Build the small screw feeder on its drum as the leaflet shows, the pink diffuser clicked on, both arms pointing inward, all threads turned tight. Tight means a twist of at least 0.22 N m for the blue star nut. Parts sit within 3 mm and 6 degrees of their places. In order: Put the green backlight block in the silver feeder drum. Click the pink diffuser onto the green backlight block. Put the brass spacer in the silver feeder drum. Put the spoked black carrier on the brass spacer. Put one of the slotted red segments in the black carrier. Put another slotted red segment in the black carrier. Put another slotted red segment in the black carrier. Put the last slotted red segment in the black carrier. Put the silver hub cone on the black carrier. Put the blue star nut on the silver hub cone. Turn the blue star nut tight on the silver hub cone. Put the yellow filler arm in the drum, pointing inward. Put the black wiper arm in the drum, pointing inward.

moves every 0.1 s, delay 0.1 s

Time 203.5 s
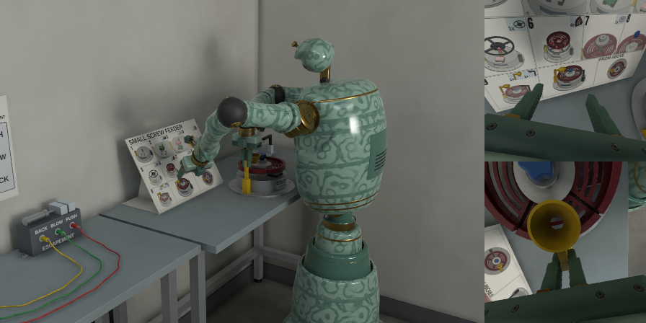C517 R502675774500600500585500447012e535615839 L447676748463569562586501550070e491595660

R501505500
R501504500
R501504500
R500504500
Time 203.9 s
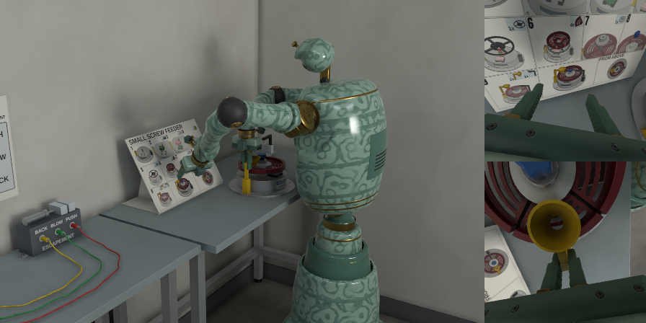C517 R502677774500600500585500447012e535616839 L447676748463569562586501550070e491595660

R500506500
R500500500
hold
hold
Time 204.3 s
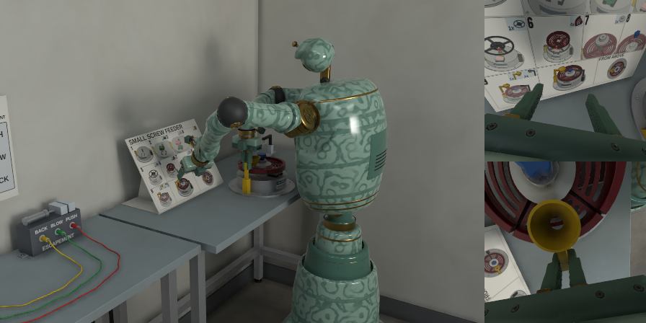C517 R502677774500600500585500447012e535616838 L447676748463569562586501551070e491595660

hold
hold
hold
R501500500500500500510
hold
